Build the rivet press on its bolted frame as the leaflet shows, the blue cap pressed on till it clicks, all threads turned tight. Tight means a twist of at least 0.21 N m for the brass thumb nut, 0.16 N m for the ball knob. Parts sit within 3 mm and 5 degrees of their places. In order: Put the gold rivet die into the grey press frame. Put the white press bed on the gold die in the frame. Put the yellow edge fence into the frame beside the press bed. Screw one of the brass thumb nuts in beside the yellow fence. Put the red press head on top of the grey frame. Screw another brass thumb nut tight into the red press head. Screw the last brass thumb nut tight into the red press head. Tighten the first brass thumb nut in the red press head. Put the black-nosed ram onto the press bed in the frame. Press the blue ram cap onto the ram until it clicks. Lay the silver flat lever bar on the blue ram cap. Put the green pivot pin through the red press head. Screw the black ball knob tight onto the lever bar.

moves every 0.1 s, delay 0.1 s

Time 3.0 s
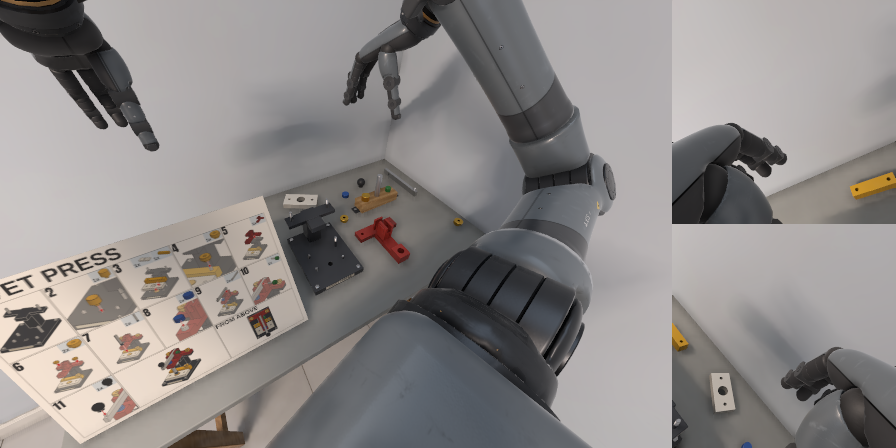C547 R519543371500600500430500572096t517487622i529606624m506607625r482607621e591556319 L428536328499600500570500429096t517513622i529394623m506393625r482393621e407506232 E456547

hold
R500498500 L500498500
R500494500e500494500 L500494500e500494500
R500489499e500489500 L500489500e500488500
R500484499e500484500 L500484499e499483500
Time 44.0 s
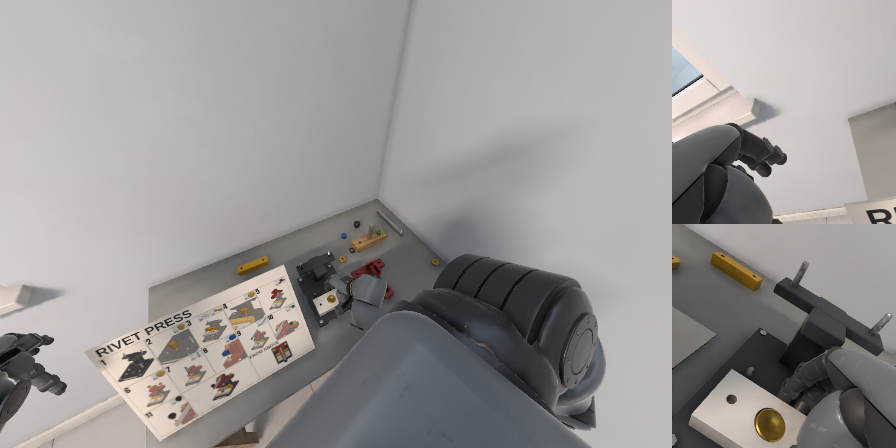C547 R500684333486599493450499586050t517516623i527583625m506582624r486542556e585609263 L364624271500600500582500442096t517513622i529394623m506393625r482393621e403599171 E456547

Rt501519497i500494500m500487497
Rt500507499i500498500m500496499
Rt500499500i500501500m500501500
Rt500499500i500501500m500501500
Rt500498500i500502500m500502500
Rt500498500i500502500m500502500
Rt500493500i501506500m500505500r500499502
Rt500493500i500504500m500505500r500499505
Rt500495500i500502500m500503500r500500506
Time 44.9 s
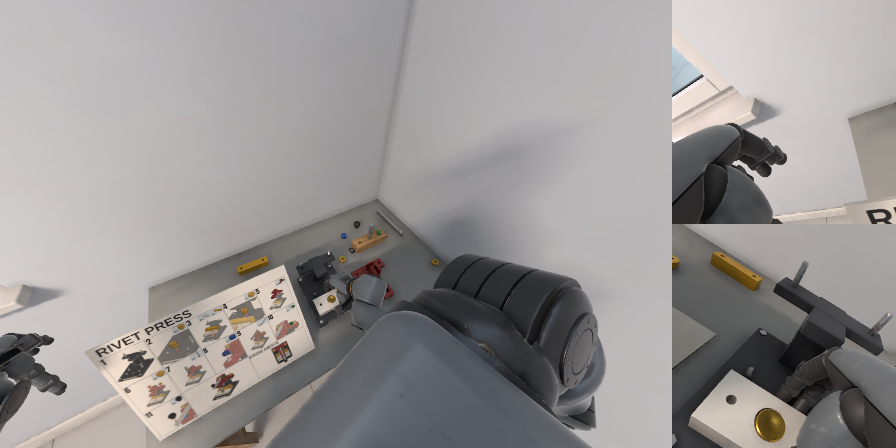C547 R500684333486599493450499587061t517509624i527588625m506587624r487542557e585609263 L364624271500600500582500442096t517513622i529394623m506393625r482393621e403599171 E456547

Ri500498500r500499505
Rr500499505
Rr500499504
hold
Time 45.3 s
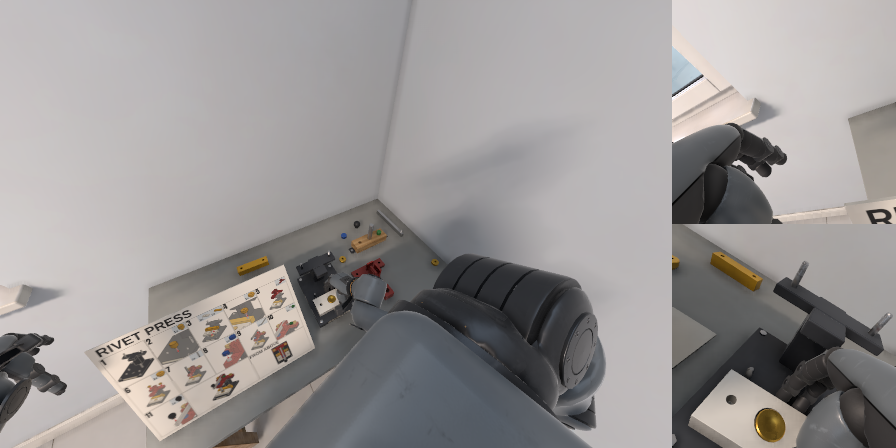C547 R500684333486599493450499587065t517506624i527587625m506589624r487541564e585609263 L364624271500600500582500442096t517513622i529394623m506393625r482393621e403599171 E456547

Rr500500502
hold
R500499500
R500496500
R500493500m500499500
R500492500m500498500
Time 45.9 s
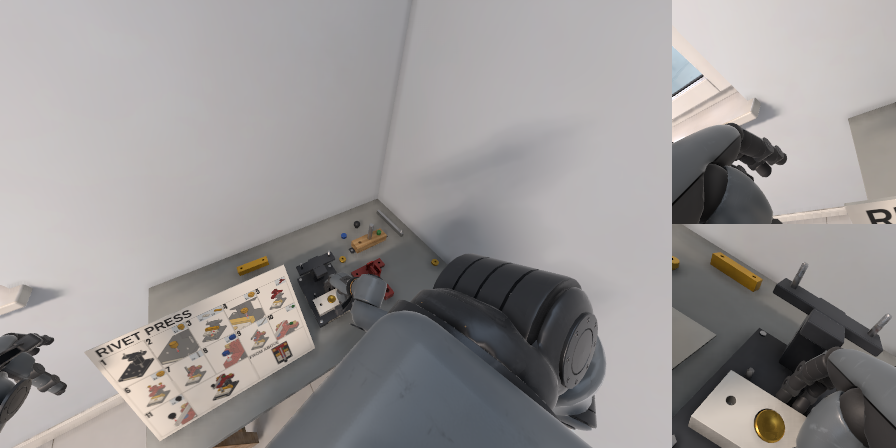C547 R500683333486599493450499587065t517506624i527587625m506589624r487541567e585609263 L364624271500600500582500442096t517513622i529394623m506393625r482393621e403599171 E456547

R500492499
R500491499m500499500
R500491500e505496504
R500491500
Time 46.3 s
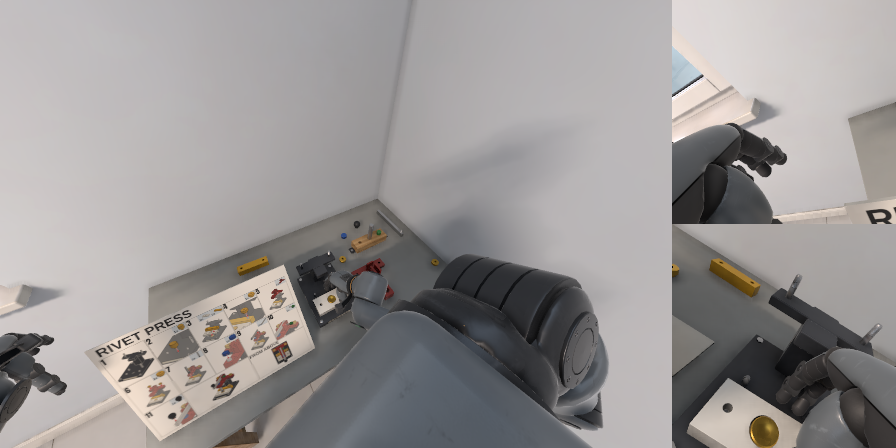C547 R500679333486599493450499587065t517506624i527587625m506587624r487541567e587608263 L364624271500600500582500442096t517513622i529394623m506393625r482393621e403599171 E456547

R500489500
R500484500
R502478502
R510478510
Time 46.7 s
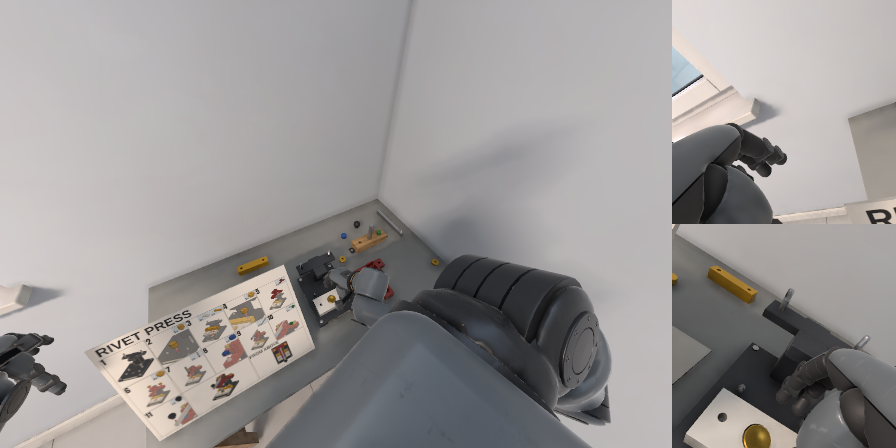C547 R500674333486599493450499587065t517506624i527587625m506587624r487541567e589606264 L364624271500600500582500442096t517513622i529394623m506393625r482393621e403599171 E456547

R518480518
R524485523
R526491525
R522494522
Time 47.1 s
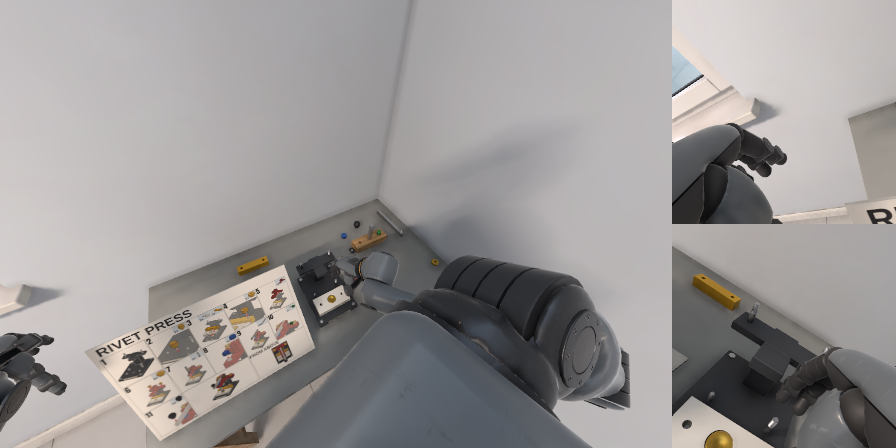C547 R507666339486599493450499587065t517506624i527587625m506587624r487541567e595600269 L364624271500600500582500442096t517513622i529394623m506393625r482393621e403599171 E456547

R517495517
R510497509
R503499503
hold
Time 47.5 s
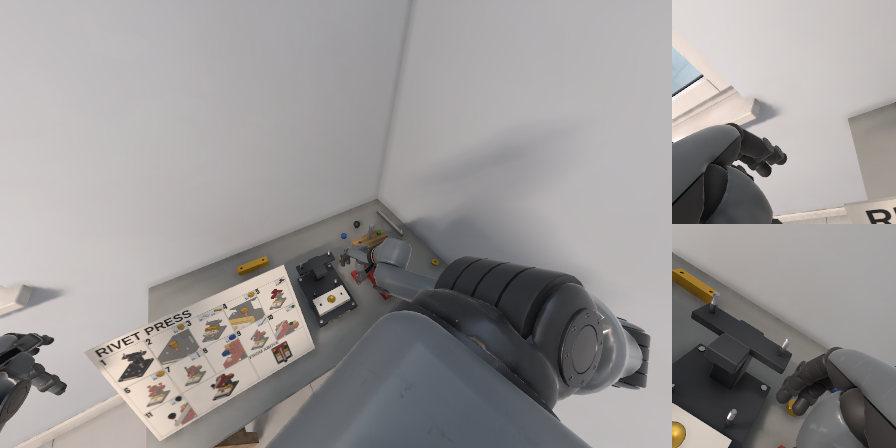C547 R514664347486599493450499586065t517506624i527587625m506587624r487541567e599594273 L364624271500600500582500442096t517513622i529394623m506393625r482393621e403599171 E456547

hold
B499500500
B490500500
B477500500
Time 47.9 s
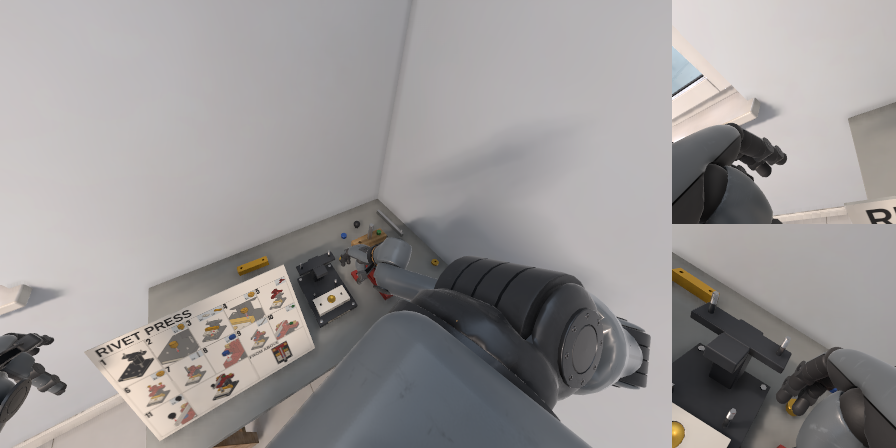C547 R515664347486599493450499586065t517506624i527587625m506587624r487541567e599594273 L365625271500600500582500442096t517513622i529394623m506393625r482393621e403599171 E456547

B467500500
B467500501
B478500501
hold
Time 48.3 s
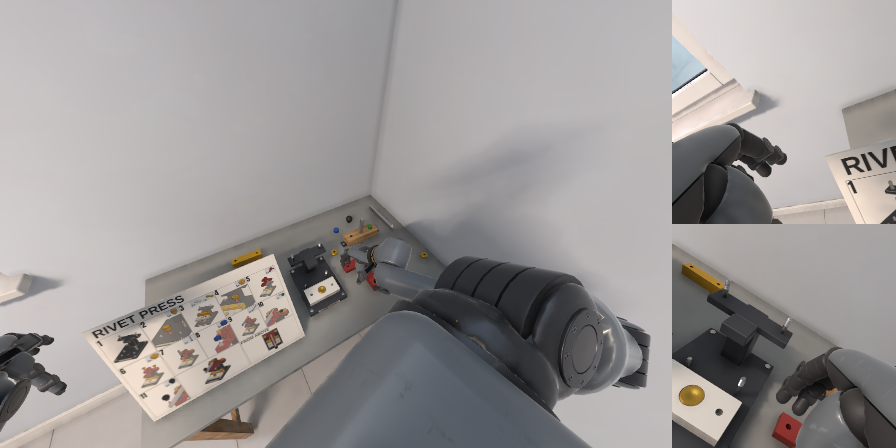C547 R514664347486599493450499586065t517506624i527587625m506587624r487541567e596594276 L364624272500600500582500442096t517513622i529394623m506393625r482393621e401599173 E456547

hold
hold
hold
hold
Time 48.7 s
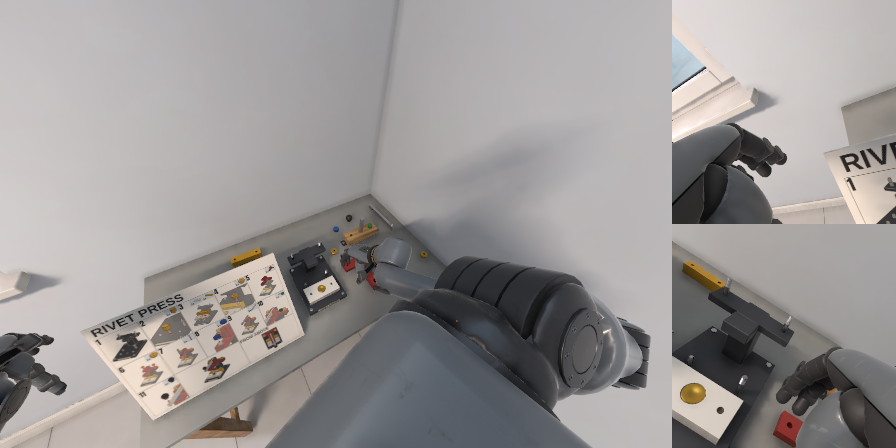C548 R515664346487599493450500587065t517506624i527587625m506587624r487541567e600594271 L365625271501600500582499442096t517513622i529394623m506393625r482393621e405599169 E456547

hold
hold
hold
hold
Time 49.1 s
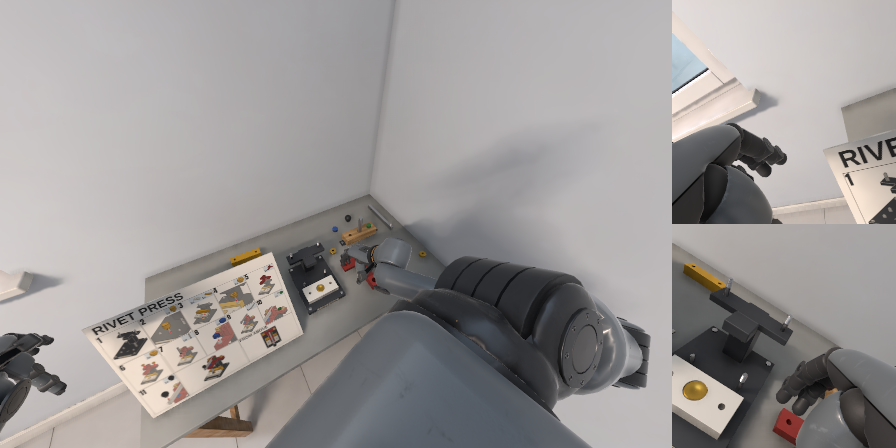C547 R514664347486599493450499586065t517506624i527587625m506587624r487541567e598594274 L364624271500600500582500442096t517513622i529394623m506393625r482393621e403599171 E456547

hold
R501501499 L501501499
R501508499e500508500 L501507499e500509500
R500517500e500517500 L500517500e500517500
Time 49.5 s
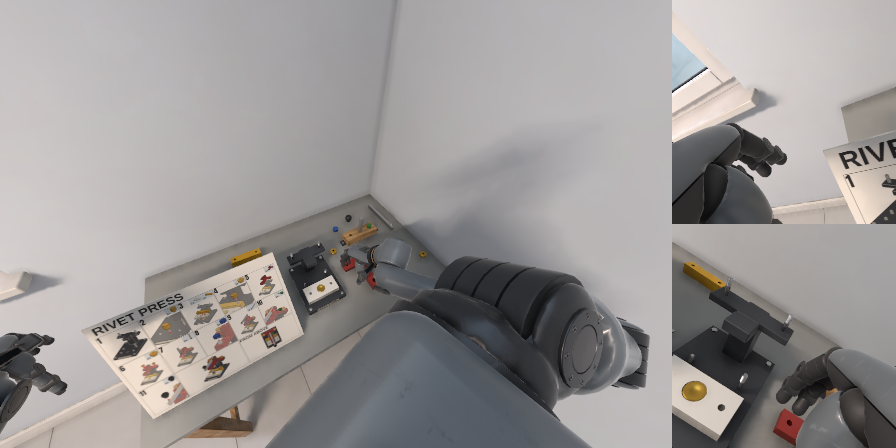C547 R514664347486599493450499586065t517506624i527587625m506587624r487541567e598594273 L364625271500600500582500442096t517513622i529394623m506393625r482393621e403599171 E456547

R499524501e499522499 L500524501e501522499
R499525501e498522499 L500525501e501521499
R500522500e499521499 L500522500e501520499
R501519499e500519500 L500519499e500520500
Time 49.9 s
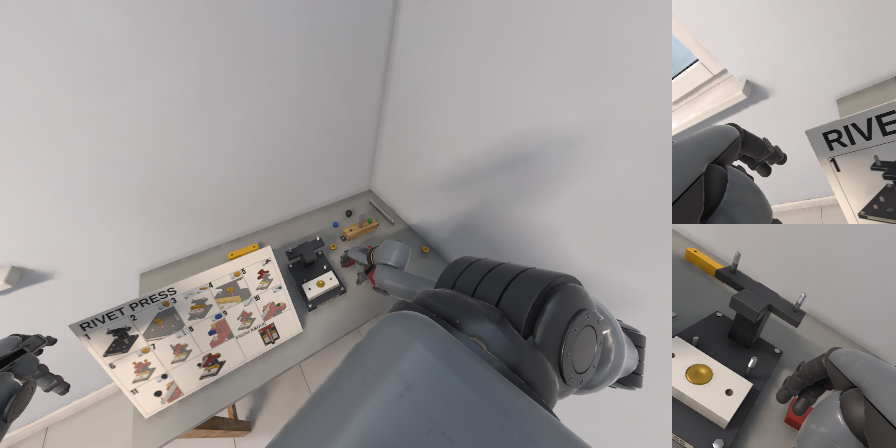C547 R514666347486599493450499586065t517506624i527587625m506587624r487541567e598594273 L365626271501600500582500442096t517513622i529394623m506393625r482393621e404598170 E456547

R501518499e501519500 L500518499e500520500
R500513500e502517501 L500514500e498519500
R500506501
hold
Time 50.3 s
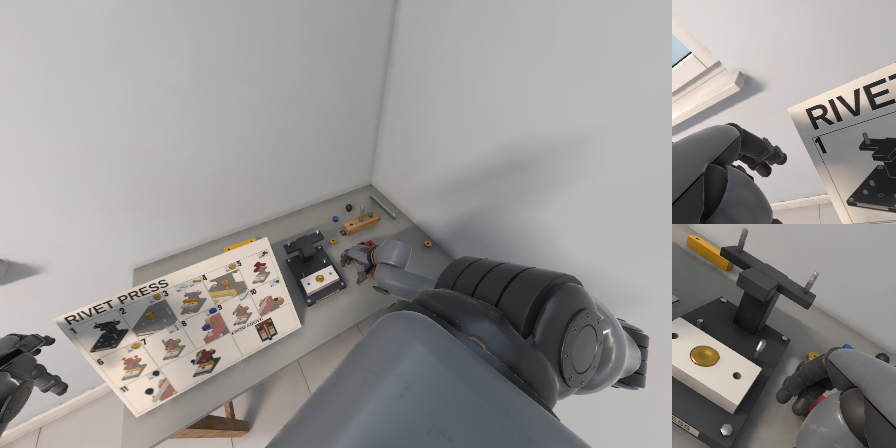C547 R514664347486599493450499587065t517506624i527587625m506587624r487541567e599594273 L364625271500600500582500442096t517513622i529394623m506393625r482393621e404598171 E456547

hold
hold
hold
R495500506
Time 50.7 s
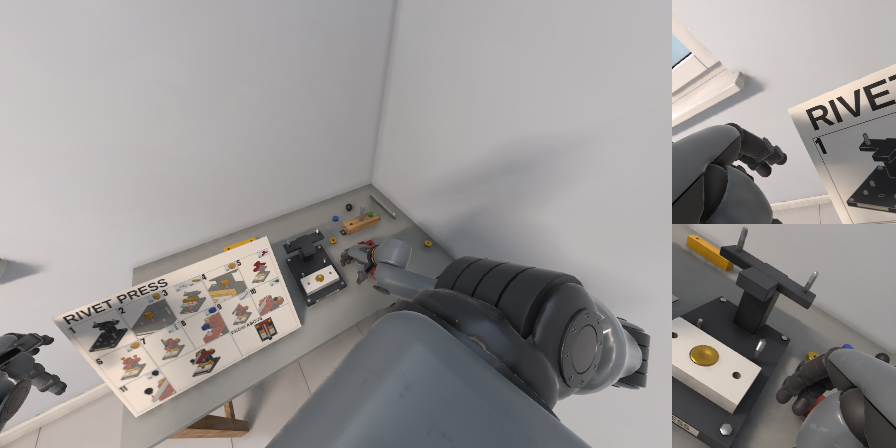C547 R514664347486599493450499587065t517506624i527587625m506587624r487541567e599594273 L364624271500600500582500442096t517513622i529394623m506393625r482393621e403599171 E456547

R490500513499500501500t500503500i500499500m500497500
R486499520499500502500t500509500i499493500m500492500
R483499526499500502500t500505500i499490500m500495500
R478499533498501503500t500505500i500496500m500495500
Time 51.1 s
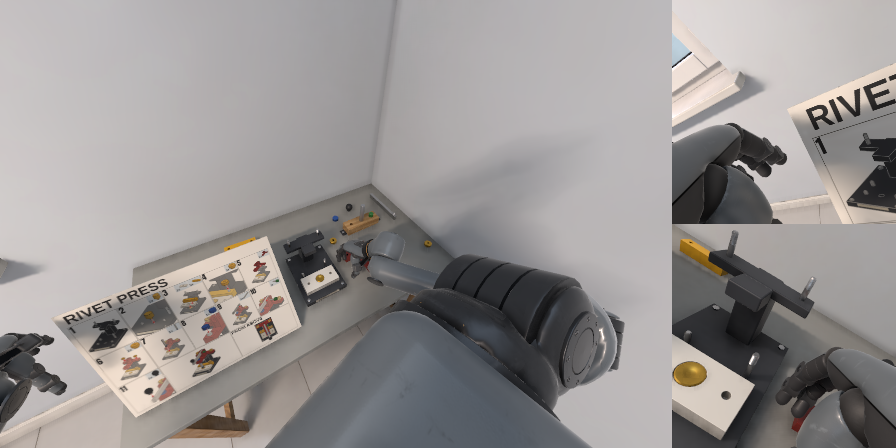C547 R510664353484598492450499586056t517511624i527583625m506582624r487541567e596596279 L364625271500600500582500442096t517513622i529394623m506393625r482393621e403599171 E456547

R474499539498501504500t500504500i500496500m500496500
R472499542498501505500
R472499543498500505500t500499500i500499500m500499500
R471498544497501505500t500508499i500495499m500496499r500500499
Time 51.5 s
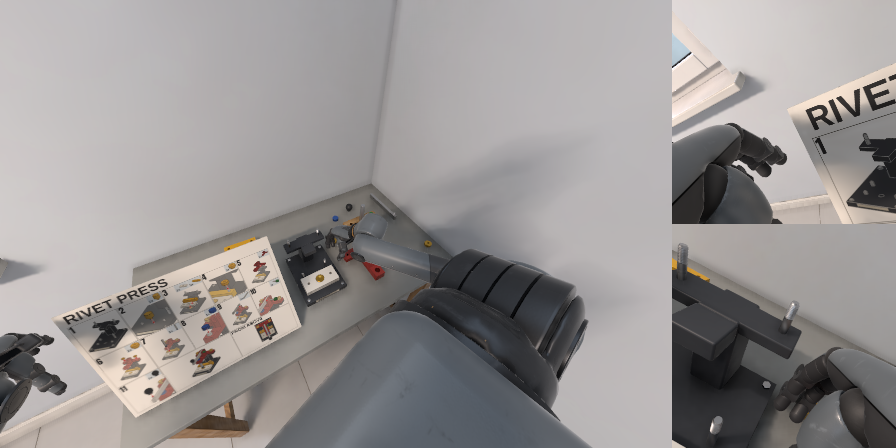C547 R498664370478597488451500587046t517515624i526578625m506578624r487541567e588601294 L364625271500600500582500442096t517513622i529394623m506393625r482393621e403599171 E456547

R470498543497501506500t500501500i500499500m500499500r500499500
R467498540497501507500t500506500i500496500m500497500r500500499
R464498536497501507500t500498500i500501500m500501500r500500501
R459498528497501506500i500501500m500501500
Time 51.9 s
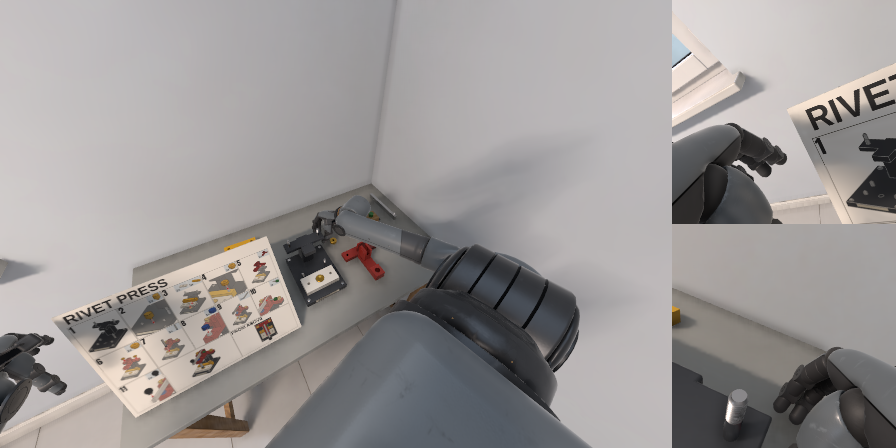C547 R484664388470594483451500587040t517519623i526575625m506576624r487540566e574603310 L364625271500600500582500442096t517513622i529394623m506393625r482393621e403599171 E456547

R454499519497501506500
R451499509497501507500
R450499500497501507500
R449499492497501506500
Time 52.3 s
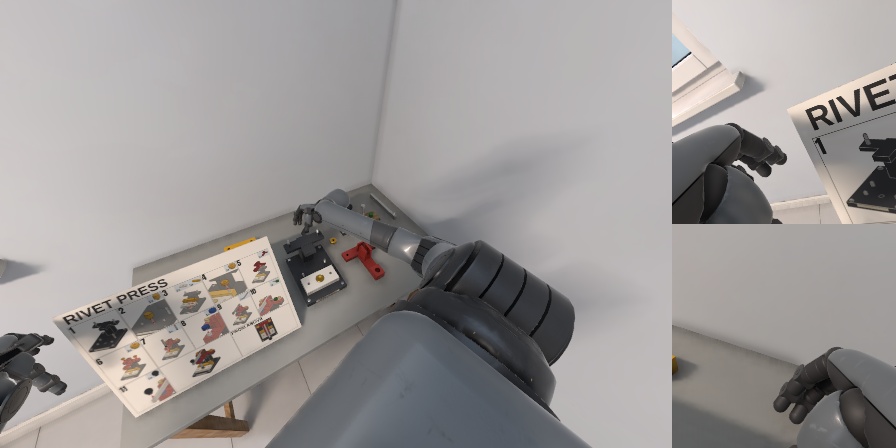C547 R463664395460589479452500588044t517517623i526577625m506577624r487540567e556606319 L364625271500600500582500442096t517513622i529394623m506393625r482393621e404599171 E456547

R450499488498501506500
R450499486498502506500
R451499486497501506500
R452499486498501505500
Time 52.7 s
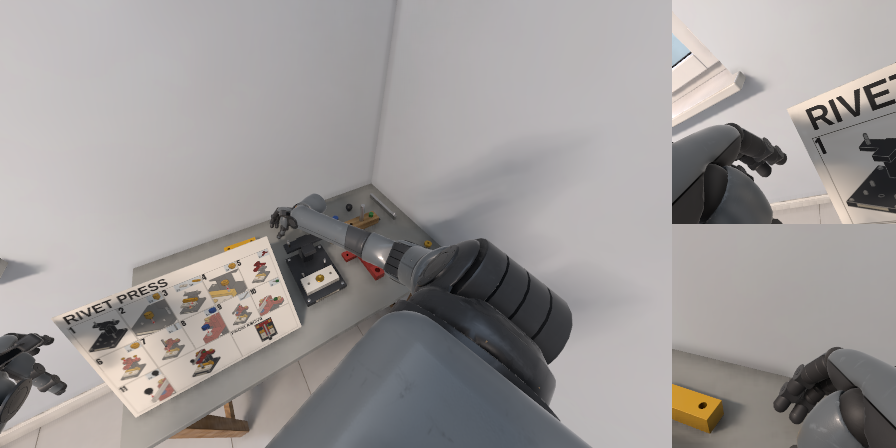C547 R438663389451584475454500589044t517516623i526577625m506577624r487540567e537610319 L364625271500600500582500442096t517513622i529394623m506393625r482393621e403599171 E456547

R454499487498501504500
R459499488498501503500
R467499491499500503500
R475500493500500502500
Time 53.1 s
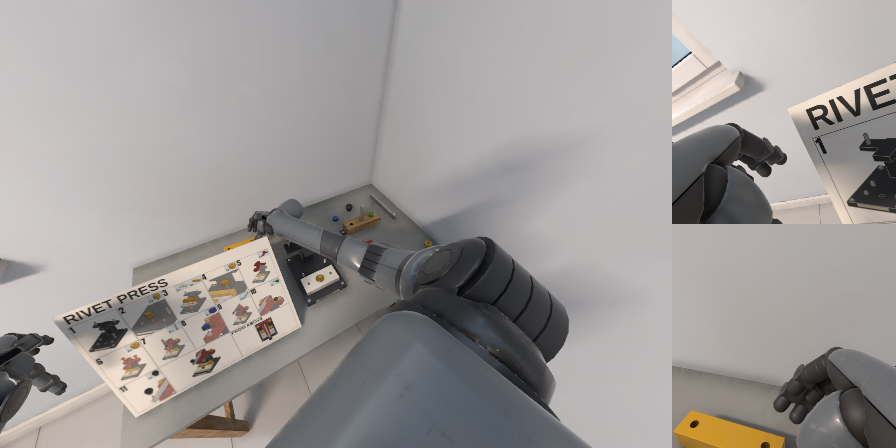C547 R422663384447581473454500589044t517516623i526577625m506577624r487540567e527610318 L364625271500600500582500442096t517513622i529394623m506393625r482393621e404599171 E456547

R482500495
R491499497500501501500
R497499499
hold
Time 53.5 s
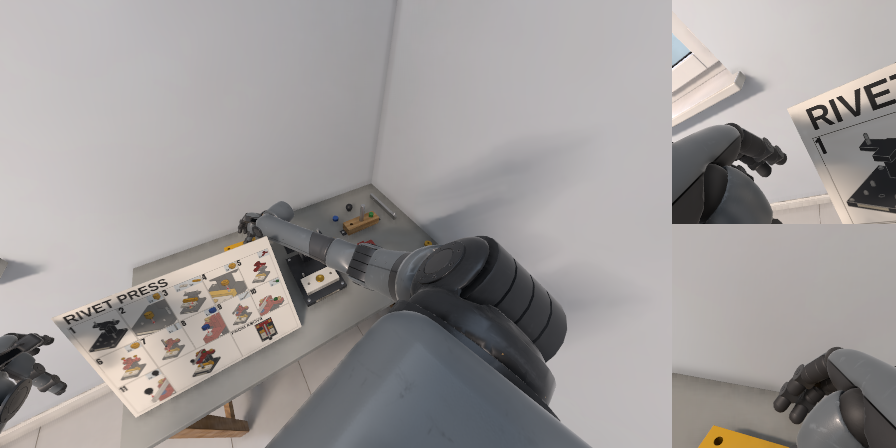C547 R415662382446580473455499589044t517516623i526577625m506577624r487540567e520609317 L364625271500600500582500442096t517513622i529394623m506393625r482393621e404599171 E456547

hold
R503504499500499500500
R505508499
R506512499
R504514499500499499500
